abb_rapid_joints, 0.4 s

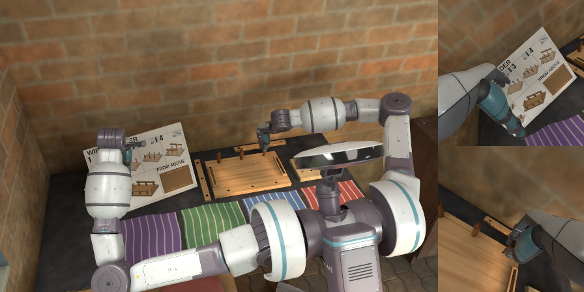R joints 140 33 -105 110 61 -72 85, 770 -7 86, 0 0 -100, 100 1 0, 7, tips 22 43 153, 30 70 155, 5 71 154. L joints 41 75 32 109 77 -93 10, 593 613 247, 0 0 -100, -100 0 0, 119, tips 21 14 152, 30 -130 154, 6 -130 154. Torso joints 288. Base. Camera -582 509 1261, 76 -17 -63, -22 -97 -1
T_ROB_R: MoveAbsJ [139.5,32.6,-105.1,110.2,60.8,-72.2,84.6], vmax, fine, tool0;
T_ROB_R: g_MoveTo 7.1;
T_ROB_R: Set_thumb [22.0,42.6,152.9];
T_ROB_R: Set_index [29.9,69.5,154.5];
T_ROB_R: Set_middle [5.2,70.7,154.3];
T_ROB_L: MoveAbsJ [40.6,74.6,32.2,108.8,77.4,-93.4,10.1], vmax, fine, tool0;
T_ROB_L: g_MoveTo 119.0;
T_ROB_L: Set_thumb [21.4,13.5,151.9];
T_ROB_L: Set_index [29.9,-129.6,153.6];
T_ROB_L: Set_middle [5.8,-130.1,154.5];
Set_torso [288.4];
Set_base [0.0,0.0,0.0];

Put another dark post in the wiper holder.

T_ROB_R: MoveAbsJ [139.0,32.3,-105.1,109.8,60.4,-72.0,84.8], vmax, fine, tool0;
T_ROB_R: g_MoveTo 0.0;
T_ROB_R: Set_thumb [22.8,49.9,151.0];
T_ROB_R: Set_index [29.1,66.1,153.2];
T_ROB_R: Set_middle [5.7,66.3,152.4];
